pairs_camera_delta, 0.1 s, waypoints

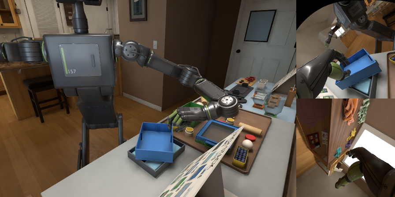R -662 107 393, -72 53 -46, 70 56 -45, 96, tips 15 -12 123, 21 106 124, 4 106 125, -13 107 122, -28 104 102. L 110 121 676, -50 76 40, 86 50 13, 16, tips 15 -31 124, 24 -62 126, 6 -63 125, -10 -40 66, -21 -39 60. Base. Camera 512, 0 -92 -40

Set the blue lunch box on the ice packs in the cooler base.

R: position x=+0 y=+19 z=+13 rotation rx=+5.4 ry=+17.3 rz=-11.9 thumb thumb_x=+0 thumb_y=+0 thumb_z=+0 | L: position x=+0 y=+0 z=+0 grip=+1 thumb thumb_x=+0 thumb_y=+1 thumb_z=+0 index index_x=+0 index_y=+0 index_z=+0 middle middle_x=-1 middle_y=-1 middle_z=+0 ring ring_x=+0 ring_y=+0 ring_z=+0 little little_x=+0 little_y=+0 little_z=+0 | base forward=+0 left=+0 turn_left=+0.0
